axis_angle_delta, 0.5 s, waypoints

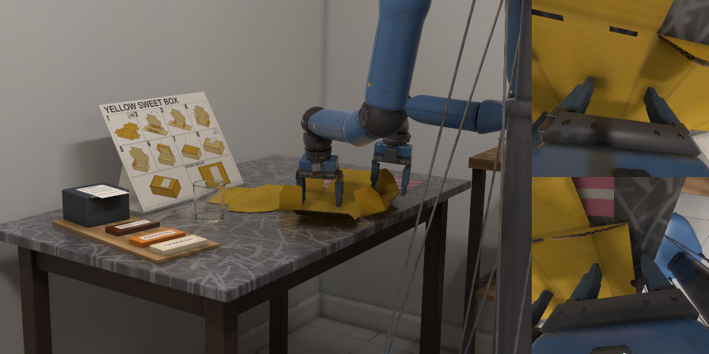R 362 -130 793, 6 6 -100, -88 -47 -8, 70. L 474 15 768, 12 -23 -97, 89 46 0, 89. Base. Camera -892 1572 1271, 69 -69 -21, -70 -71 1

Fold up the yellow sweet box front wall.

right position: 0.5 2.3 -1.3; rotation: 0.34 0.94 -0.05 2.2; gripper: 4.5
left position: 0.0 -0.1 -1.6; rotation: 0.12 -0.71 0.70 0.4
base: 0.0 0.0 -0.1
